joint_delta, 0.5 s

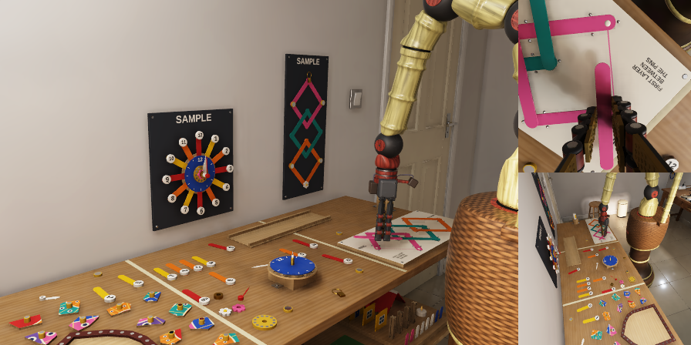R joints 2 14 47 105 1 14 -50, 449 -9 57, 1 0 -100, -74 68 0, 18. Torso joints 263. Base. Camera -344 1097 527, 77 -60 -21, -62 -79 1

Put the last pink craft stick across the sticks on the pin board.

R558478530547507445405497 B500500500
